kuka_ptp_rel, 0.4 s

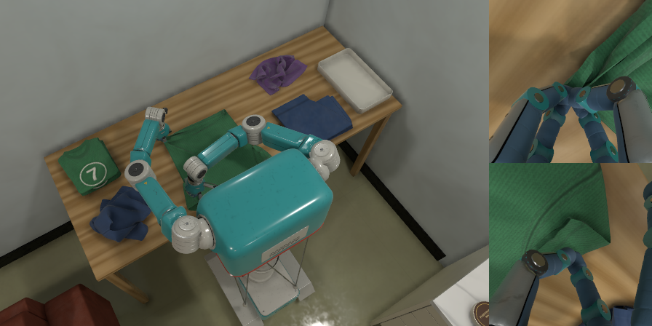R joints 81 -4 -71 87 71 -88 13, 286 161 840, 0 14 -99, 0 99 14, 0, tips 0 -3 123, 77 0 121, 0 3 126, -78 0 121. L joints 78 27 -68 53 -105 79 -49, 622 154 820, 13 -1 -99, 1 -100 2, 0, tips 0 5 115, 2 0 121, 0 -6 125, -10 0 124. Torso joints 388. Base. Camera -385 321 2351, 40 -24 -88, -52 -86 0

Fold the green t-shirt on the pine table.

R: PTP_REL {A1 0.44, A2 0.35, A3 0.95, A4 0.66, A5 0.37, A6 -0.43, A7 0.21}
R: SET_thumb({thumb_x 0.0, thumb_y -4.2, thumb_z 1.2})
R: SET_index({index_x -7.7, index_y 0.0, index_z 3.9})
R: SET_middle({middle_x 0.0, middle_y 5.2, middle_z 4.1})
R: SET_ring({ring_x 6.6, ring_y 0.0, ring_z 2.9})
L: PTP_REL {A1 0.26, A2 0.05, A3 0.07, A4 0.21, A5 0.10, A6 0.29, A7 0.20}
